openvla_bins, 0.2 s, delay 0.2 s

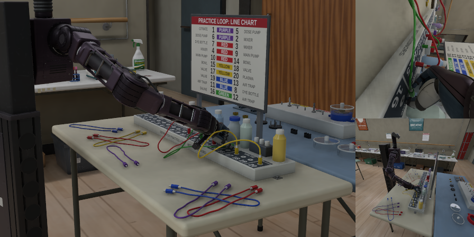R 182 94 1712, 76 57 31, -20 -25 95, 13, tips 12 21 105, 13 57 105, 6 37 62, -8 34 55, -18 33 50. Base. Camera 526, 0 -97 -22

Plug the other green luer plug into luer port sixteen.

128 128 128 128 128 128 38 129 130 128 128 127 128 128 128 128 128 128 128 128 128 128 128 128 128
